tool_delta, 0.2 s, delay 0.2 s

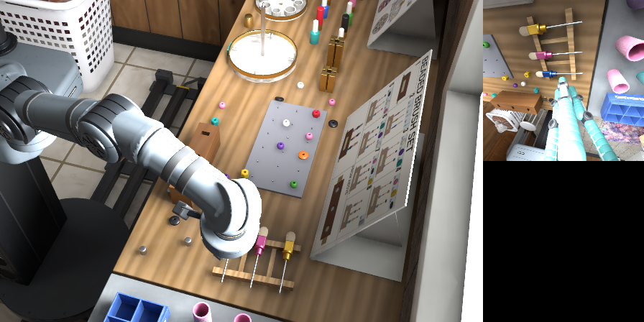R -51 1027 597, -7 95 31, 37 31 -88, 21. Base. Camera 1122, -2 78 62, 100 2 0

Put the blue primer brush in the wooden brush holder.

R503499540505499488500
